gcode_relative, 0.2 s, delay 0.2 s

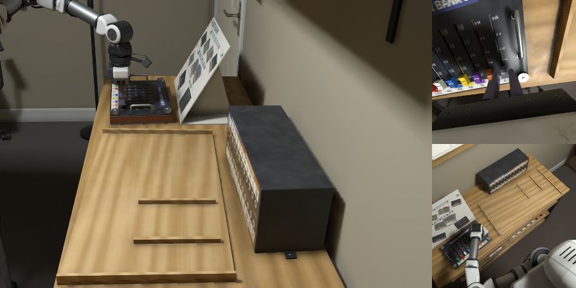R 596 206 865, -1 0 -100, 18 -98 0, 20. Base. Camera 874 -1287 1462, 2 89 -45, 100 0 5

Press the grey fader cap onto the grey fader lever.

G91 G1 X-0.3 Y0.1 Z38.4 A0.0 B0.0 C0.0 S60.1
